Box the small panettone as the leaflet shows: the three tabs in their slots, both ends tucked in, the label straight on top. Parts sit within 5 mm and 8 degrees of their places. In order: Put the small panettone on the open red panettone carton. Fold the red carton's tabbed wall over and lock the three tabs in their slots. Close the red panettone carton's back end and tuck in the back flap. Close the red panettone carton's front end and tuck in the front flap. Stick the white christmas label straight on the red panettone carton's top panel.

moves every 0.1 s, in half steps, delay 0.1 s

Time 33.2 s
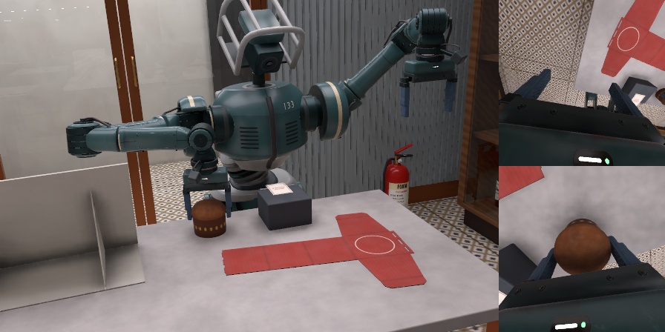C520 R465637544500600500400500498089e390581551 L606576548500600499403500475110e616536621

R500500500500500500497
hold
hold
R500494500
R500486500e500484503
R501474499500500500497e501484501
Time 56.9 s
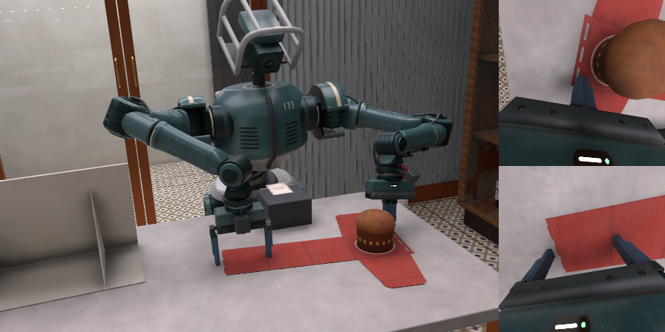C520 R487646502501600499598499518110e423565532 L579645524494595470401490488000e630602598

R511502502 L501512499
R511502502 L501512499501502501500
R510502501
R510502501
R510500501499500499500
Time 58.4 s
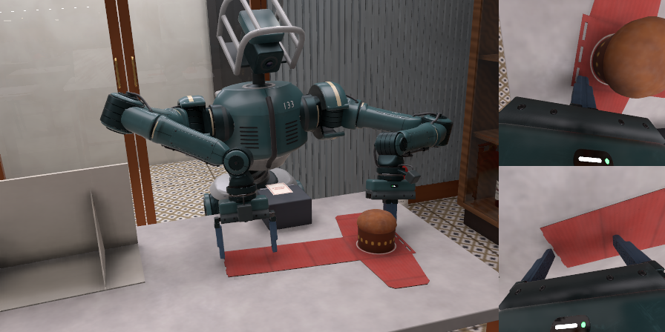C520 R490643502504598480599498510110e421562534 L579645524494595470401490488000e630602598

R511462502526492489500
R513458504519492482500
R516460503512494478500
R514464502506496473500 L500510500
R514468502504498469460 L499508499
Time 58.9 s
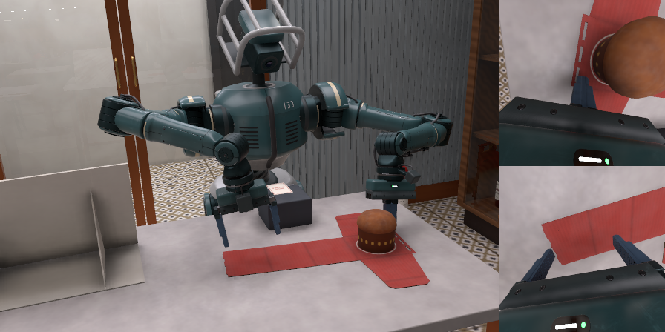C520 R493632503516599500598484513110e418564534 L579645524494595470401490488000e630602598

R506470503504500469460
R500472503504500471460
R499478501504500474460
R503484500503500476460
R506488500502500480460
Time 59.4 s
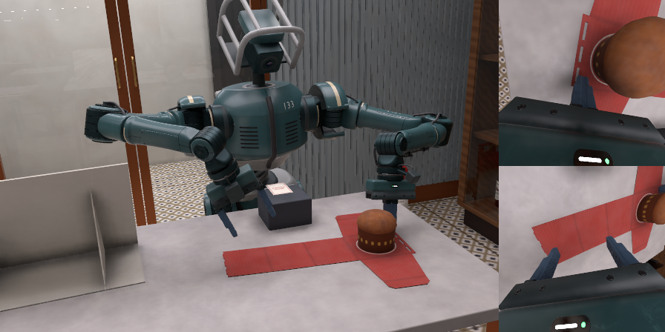C520 R494625504541591504590458513083e407569539 L579645524494595470401490488000e630602598

R504488498501500484460
R503488500502500489460
R503488500503500494460
R503488500501500499460
R503488500500500500462
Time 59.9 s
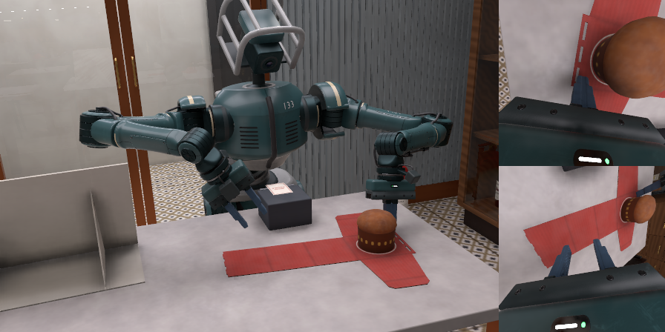C520 R495621504553585506584447512038e403572541 L579645524494595470401490488000e630602598

R503490500
R503492500500500503500
R501492499500500506500
R501492499
R501496499500500503500
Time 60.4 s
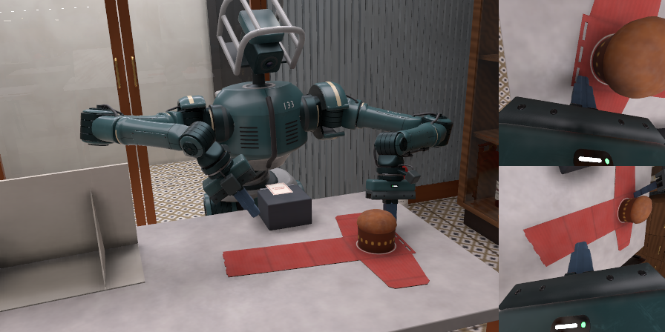C520 R496619504551586506585448512000e404571540 L579645524494595470401490488000e630602598

R500498500499500501500
hold
hold
R501502499
hold
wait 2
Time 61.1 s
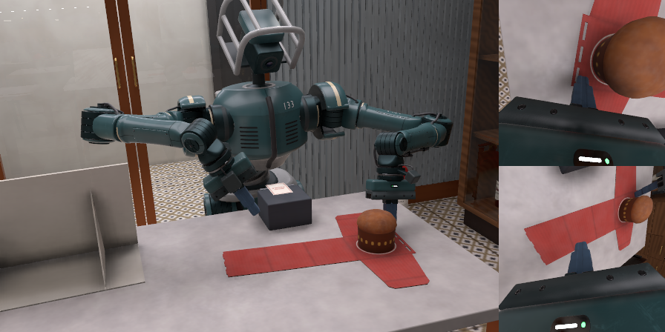C520 R496618504550586505585449512000e405570540 L579645524494595470401490488000e630602598

R496510496499500507540
R491518495499500516540e515484495
R485528492497498524540
R481534491497498530540
R480538490496500534540
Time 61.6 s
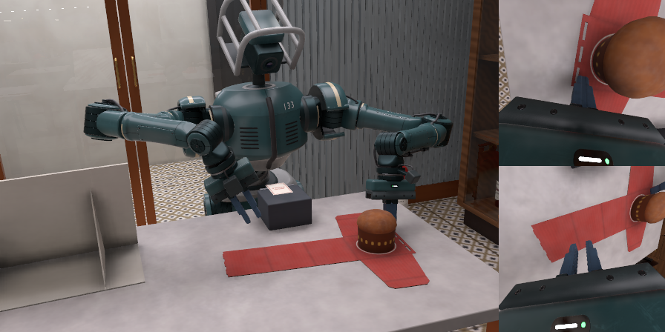C520 R494622503539592504591461514021e407568539 L579645524494595470401490488000e630602598

R480538490495500533540
R480538490495498533540
R481538491496498534540
R485536492497498530540
R488538495497498521540
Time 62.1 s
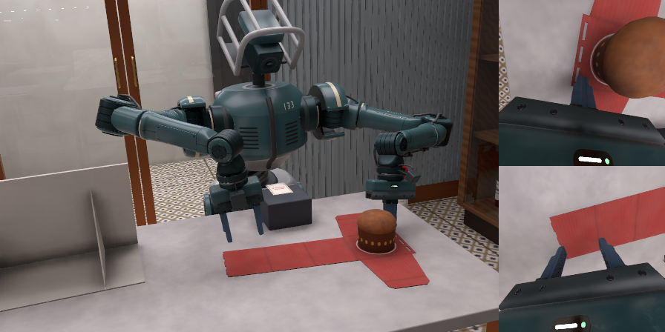C520 R488632501510600500598490515066e417564535 L579645524494595470401490488000e630602598

R493540496498498511538
R499540499499496504500
R501536501500494503500
R501532501
R503530500500498500500
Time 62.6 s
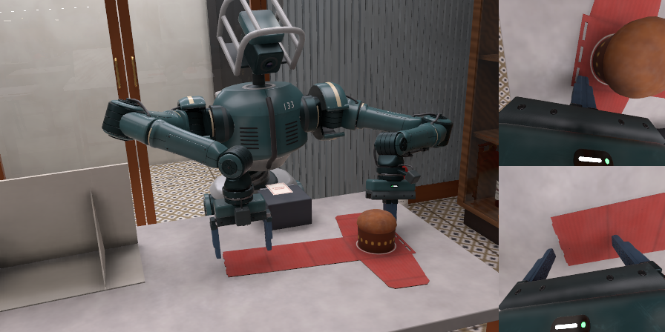C520 R487641500502600499598498518107e421566532 L579645524494595470401490488000e630602598

R501528499e504506496
R501520499e503504497
R503512500e501502499
R500508500e500502500
hold
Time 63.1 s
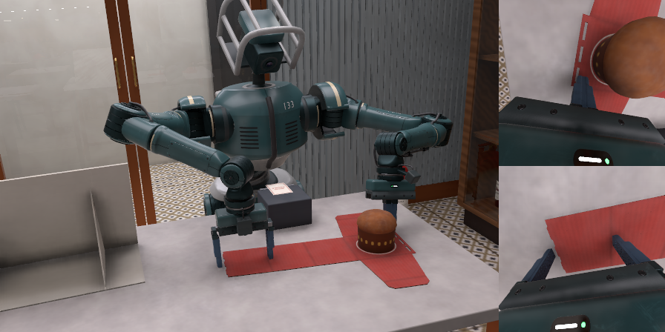C520 R488646500502600499598499519109e423568531 L579645524494595470401490488000e630602598

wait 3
R504502501500500497500 L500510500
R509500502501500496500 L500512500
R511500502
R510502501
R510502501
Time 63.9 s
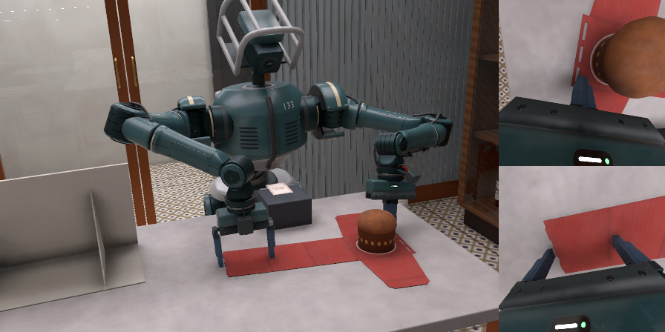C520 R488646500503600499598497519109e423568531 L579645524494595470401490488000e630602598

R510502501
R510498501497500497500
R508496500494500497500
R508494500489500498500
R507494501484498497500
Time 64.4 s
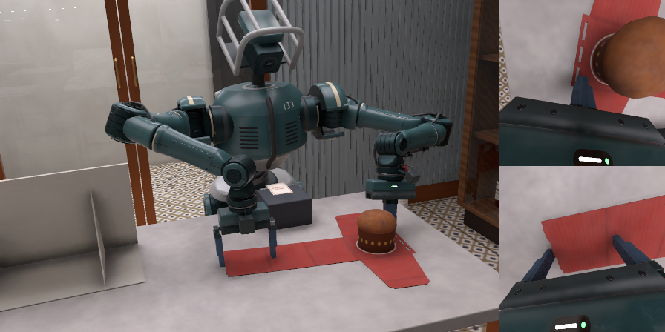C520 R489646500502600498598498519110e423567531 L579645524494595470401490488000e630602598

R509494502481498494500
R509494502480500492500
R507494501480500492500
R507494501483500495500
R508494500490504496500
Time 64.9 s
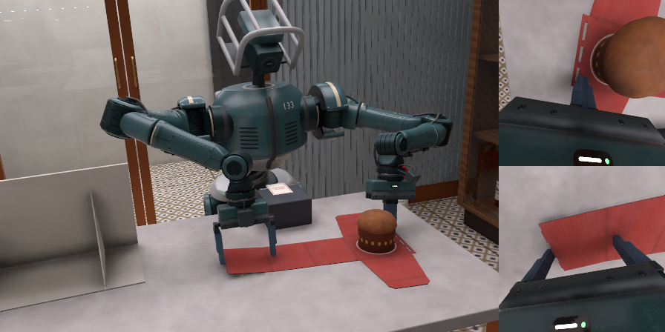C520 R489645500505598481598499519109e420565533 L579645524494595470401490488000e630602598

R508492497497508497500
R510492495500510497500
R508492497500512497500
R508494497
hold
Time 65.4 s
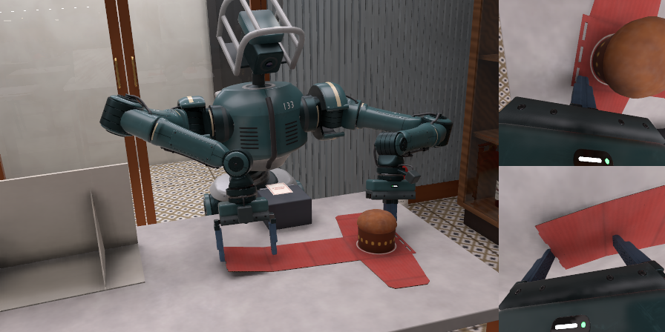C520 R490643500505597476599499513109e421564533 L579645524494595470401490488000e630602598

hold
R507500501
R507498501503500497500
R510490501513500498500
R513480501525498496500
R516470503529496491500e506500497
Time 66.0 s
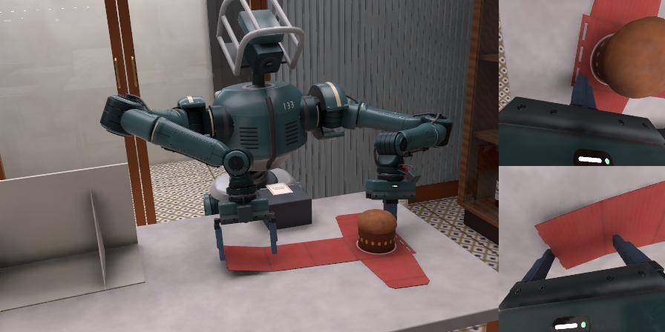C520 R490642500504598479599498511110e421564533 L579645524494595470401490488000e630602598

R519462506528492487500 L497512500
R522458506522492482500
R520460505516494477500
R520462502508496470500
R517464502505498467460
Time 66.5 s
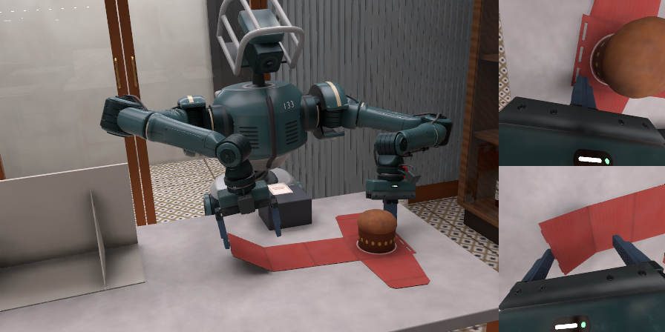C520 R493633501515599500598485514109e420564533 L579645524494595470401490488000e630602598

R509468502505498467460 L497510500
R500472503506500470460 L499508501
R500478503504500471460
R503484503503500476460
R504486498502500480460
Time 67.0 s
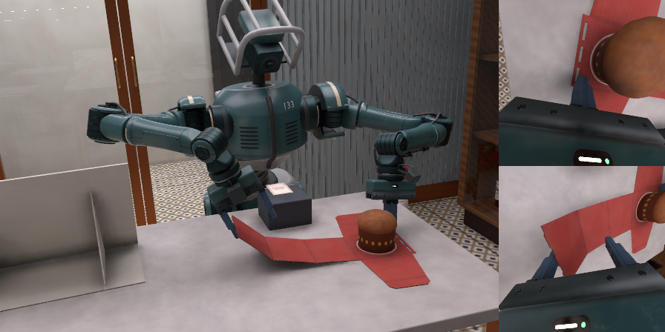C520 R495625502541591505590458514079e409570538 L579645524494595470401490488000e630602598

R504486498503500484460
R503488500502500489460
R503488500501500493460
R503490500500500497460
R503490500500500500466
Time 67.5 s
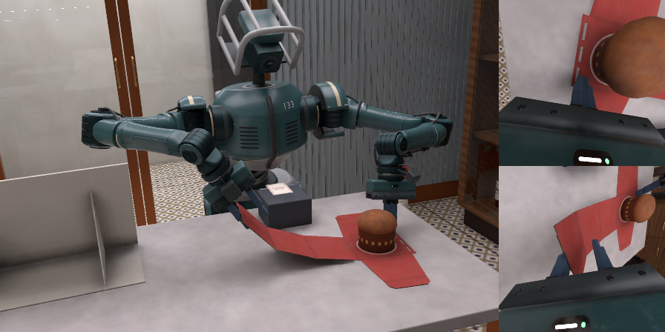C520 R496621502553585507583447514034e405573539 L579645524494595470401490488000e630602598

R503490500500500503500
R503490500
R503490500500500506500
R499492499
hold
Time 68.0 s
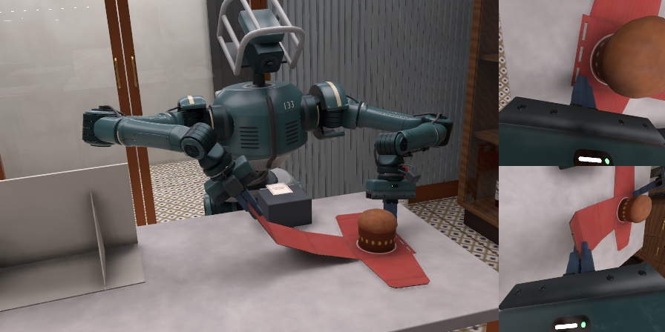C520 R497618502552585507584448513002e406571539 L579645524494595470401490488000e630602598

R496500499500500503500
hold
hold
hold
R496502502499500504500 L500484503
R496504504499500507500 L500458506504498501526
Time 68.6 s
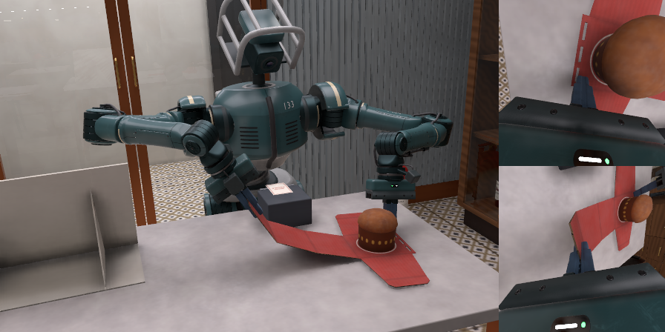C520 R497618502551586507585449513001e406571539 L579645524494595470401490488000e630602598

R495498509499500510500 L499446510516490515500
R491492513499500513500 L497454516531480528500
R485486516498502517500 L495462520540474536500
R483482522497506521500 L494464522543474539500
R484474526497514524500e508458512 L494464522544474540500
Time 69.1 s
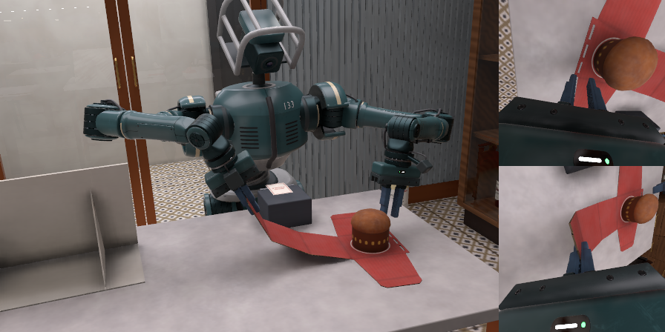C520 R495617504543590505589457513001e407567540 L578634528480597486407477473025e630599596

R487470532498520526500e516450512 L494464519544474540500
R493468534501528528500 L492464517544474540500
R499468537503534530500 L490466518544474540500
R509468535503538532500 L488468516544474540500
R519468533506544532500 L487468515544474540500
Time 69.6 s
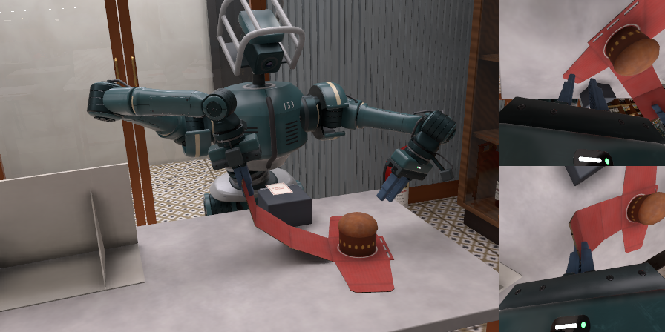C520 R492609513521598498598479493001e412555542 L576624533444582513429462441026e629600594

R528470531509548532500 L486470512544472540500
R537472531513550531500 L486472512544472540500
R543474530514552529500 L485472511543474539500e507516519
R548476530516554528500 L482474508543474539500e508516524
R550478529518556525500 L481476507544474540500e509520529
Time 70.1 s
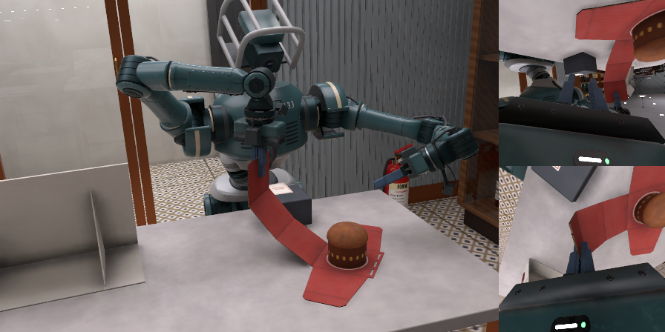C520 R500601521492600503587508451001e433542542 L572617536415548522461470413026e630604597

R551480527521556522500 L481476507544474540500
R549484523522554517500 L481478507544474540500
R549488520522552514500 L479480505543474542500
R549490515519550512500 L482480502543472542500
R549492509517546508500 L482480499543472539500
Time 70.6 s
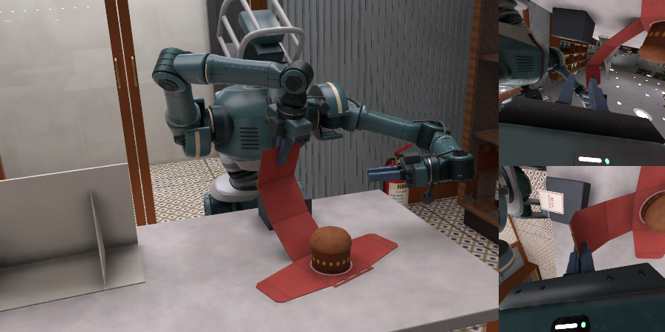C520 R513596528482594528550534420001e454540541 L567611537401505510490499401026e632610606

R547494502514542505500 L482480499543474539500
R542496498513538504500 L480482498544474540500
R537496498509532502500 L477482495543474539500
R530498500504526501500 L476480494540476536500
R521500500503518500500 L467480492525486523500e501504514
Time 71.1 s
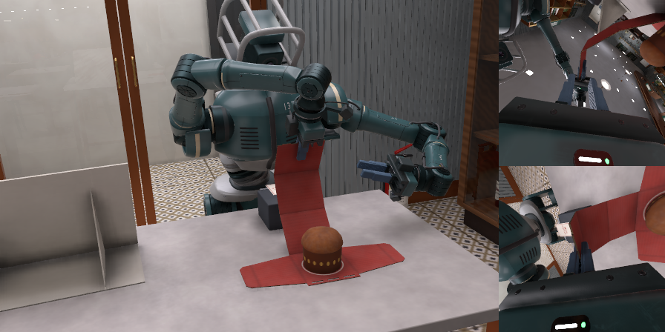C520 R524594529490589545519546413001e464544540 L563606537405473484506533406026e634613619

R513502501500512500500 L459482492e497504489
L453480490
L453480487
L445478483
L438476482
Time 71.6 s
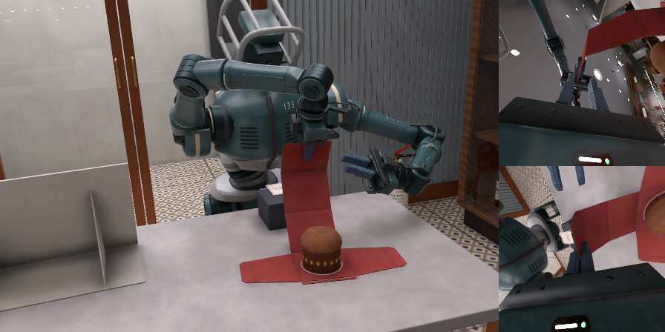C520 R528594529495588546509547412001e465544540 L551600534411463472508547412026e632616617

L440474483
L450478484500498500500
L466486490
L481494494500500500474
L493498496
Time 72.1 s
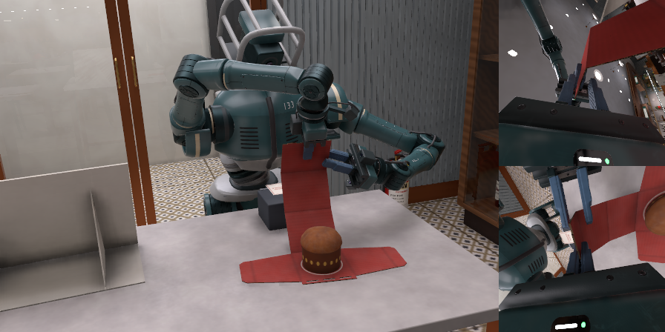C520 R528594529495588546509547412001e465544540 L538595530412463471509547412026e629620608

hold
L500500500
hold
hold
hold
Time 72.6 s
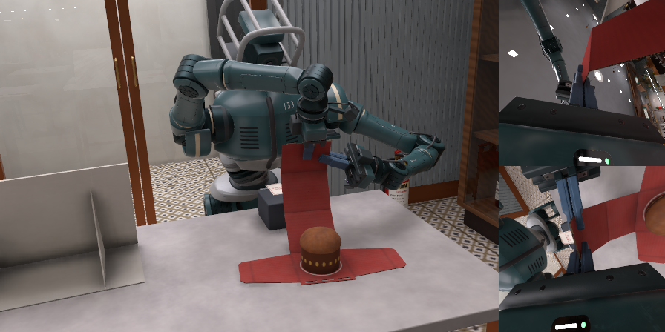C520 R528594529495589546508546412001e465544540 L537594530411463472508547412001e628620607

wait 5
R500498503501500501540
R500498503501500501540
R501498501500498500540
R500500500500498500539
R500500500
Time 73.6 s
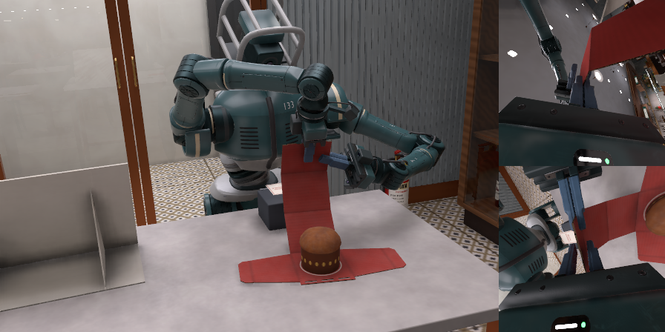C520 R528594529495589546508546412020e465544540 L537594529411463472509547412001e628620607

hold
hold
hold
R489500498
R466498496
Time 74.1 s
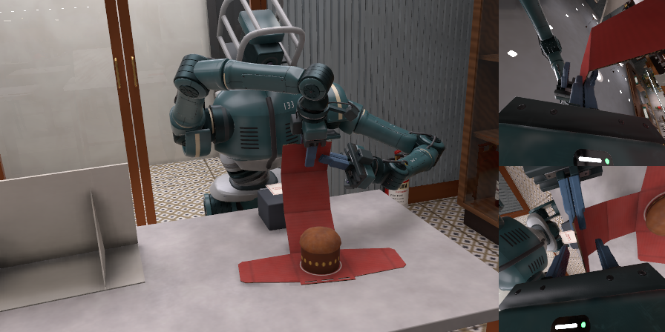C520 R528594529495588546509547412050e465544540 L537594529411463472509547412001e628620607

R437496492e443482503 L500500500
R412492487e421480507
R399492484500500500540e410486507 L497498489509500502500
R396500478499500499500e413494507 L490496469526500502500
R412518463492500500500 L491494454538500502500
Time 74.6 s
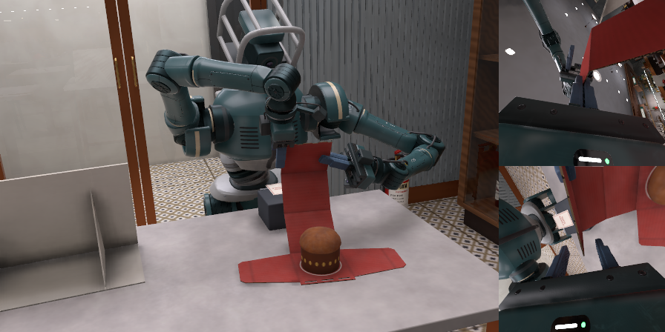C520 R508593526495589546509546412054e449541540 L536594528412464470508551415001e628619606

R433544442482500499500 L497496446547500505500
R450564427472500499500 L504500442551500506500
R455572419470500497500 L505504437555500504500e503448467
R456572417469500499500e464536483 L504510436557500503500e503440464
R458574419469500499500e461542481 L504514436560500503500e498438463
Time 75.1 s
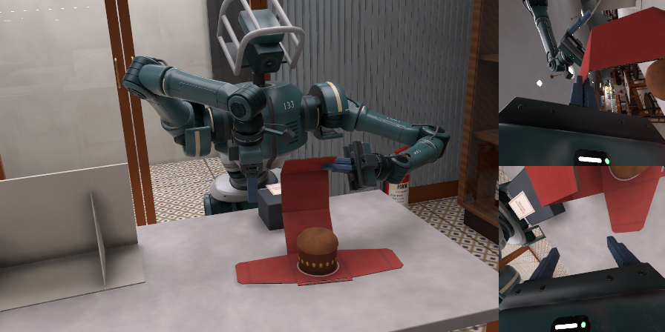C520 R492606509497596528509528404090e436543540 L537594513413477457505583445001e628611598

R459574420469500496500e458548481 L504522436563500505500e494436462
R461572421469500496500e464542486 L505524437564500504500e488430460
R467572432473500497500e474536490 L504532439567498504500e484428458
R476574452482500499500e481542485 L504536442567498504500e477426457
R486572474490500499500e485546484 L504540447567500504500
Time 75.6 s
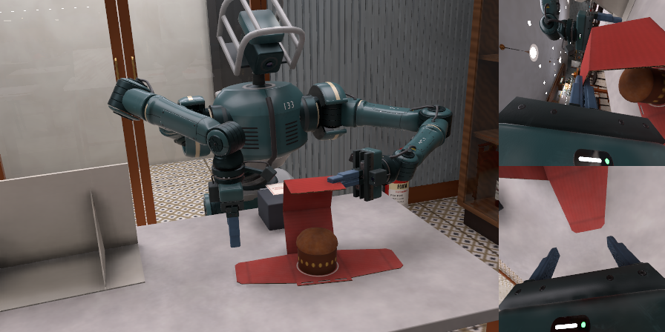C520 R482626490500600503510503401090e426555535 L538601496414500449500600499001e626594588

R494568489e492540485 L505542450567500504500
R498556496 L504546457568498505500
R501538499 L504548463567498504500
R500522500 L504550469565500502500
L503550473564500504500
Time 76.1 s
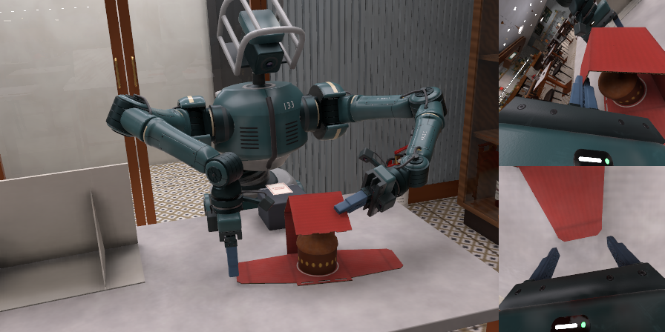C520 R481640487500600500510500401090e425564532 L539612485413524457495583555001e616578576

L502548480561498504500
L501546484560500503500e453512463
L501542487557500503500e459530465
L500542492554500503500e462538471
L501536496548498503500e465534473
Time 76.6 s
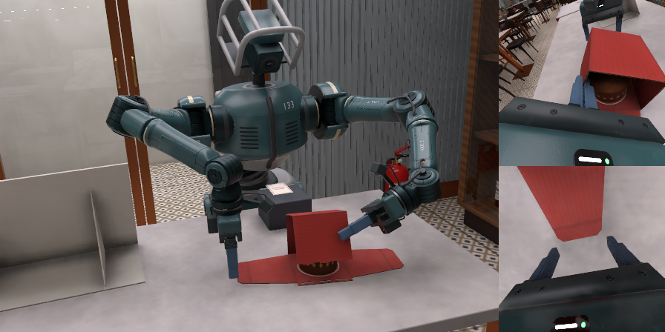C520 R481641487500600500510500400090e425564532 L540624480411538474492543590001e603578565

L501530499538498502500
L500522500528500501500
L500514500518500501500
L499508499510500501500
hold
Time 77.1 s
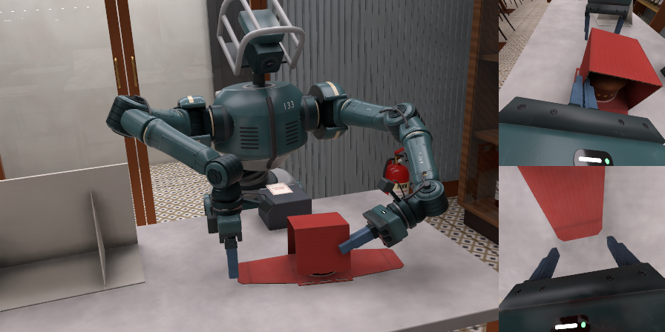C520 R481641487500600500510500400090e425564532 L540630479411542485491516598001e595585560

hold
L500498500
hold
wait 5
L501506490503500500500
L501512484
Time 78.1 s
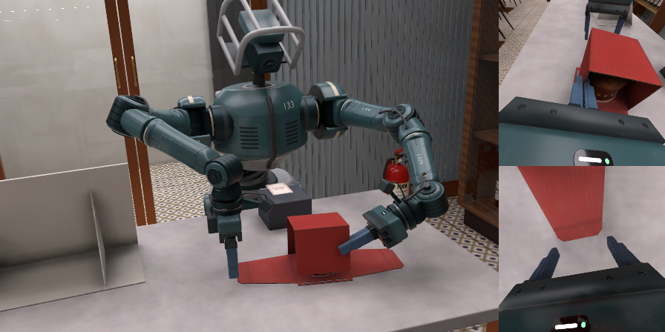C520 R481641487500600500510500400090e425564532 L540630479411542485491516598001e595585559

L499510489
L500504497
hold
hold
hold
L500502500
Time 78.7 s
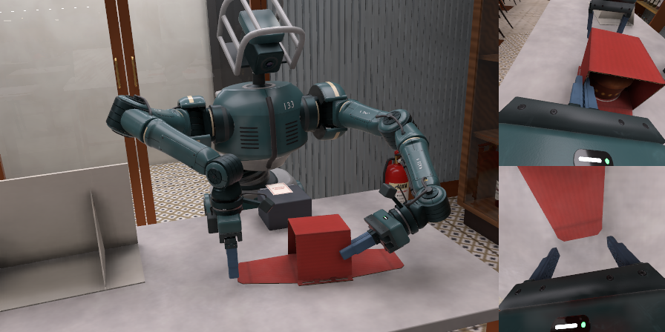C520 R481641487500600500510500400090e425564532 L540632477410542485491515598001e591588558

L500506500
L500508500
L500508500
L500506500
L500506500
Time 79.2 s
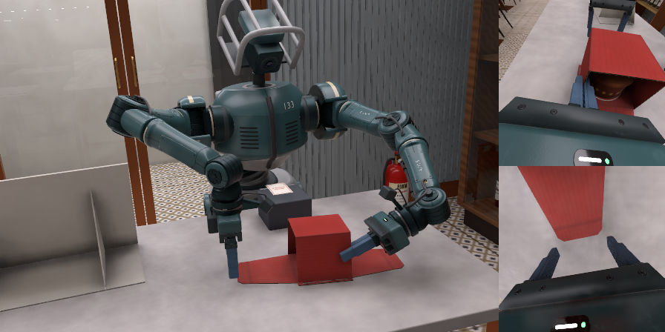C520 R481641487500600500510500400090e425564532 L540633477410542485491515598001e591589558

L500504500
hold
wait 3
R497508500500500500464
R494516500
R489524501500502500500
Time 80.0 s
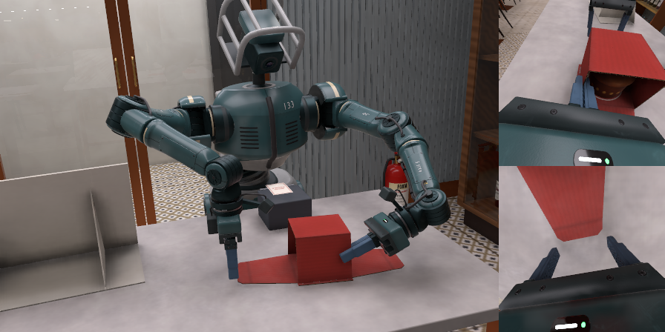C520 R481641487500600500510500400090e425564532 L540633477410542486491515599001e591590557

R489526501
R492524500
R494516500e494514497
Re496510499
hold
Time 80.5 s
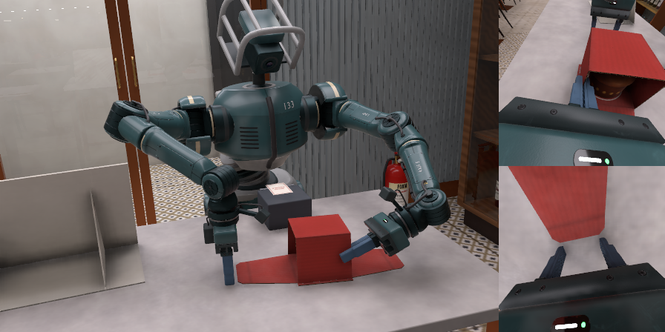C520 R478647487500600500509499400060e423567531 L540633477410542486491515599001e591590557

hold
hold
hold
R506502503
R511502502
R517502502
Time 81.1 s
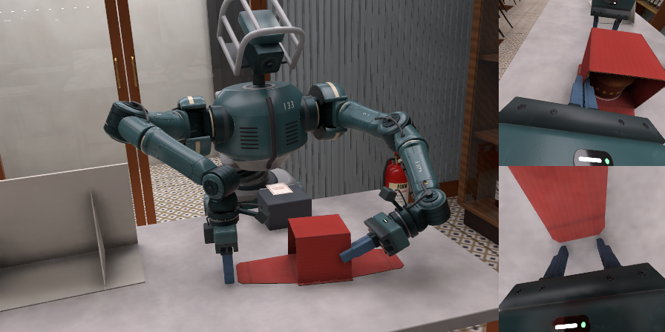C520 R479647487500600499509499400054e423567531 L540633477410542485491515599001e591590557

R517502502
hold
R504500501
R504498501
R503496500
R503492500
R503490500
